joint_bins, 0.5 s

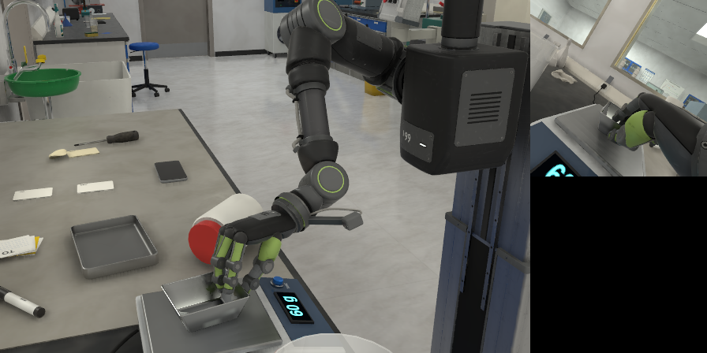R joints 121 -9 43 102 24 54 -29, 514 191 110, 44 32 -84, 85 15 50, 14, tips 16 35 114, 26 66 113, 6 66 115, -12 46 64, -26 44 58. Torso joints 779. Camera 673 854 533, -27 -89 -35, -96 30 -1

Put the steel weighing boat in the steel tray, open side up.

127 128 127 128 127 128 129 0 128 134 128 128 123 126 128 120 127 128 128 128 128 128 128 128
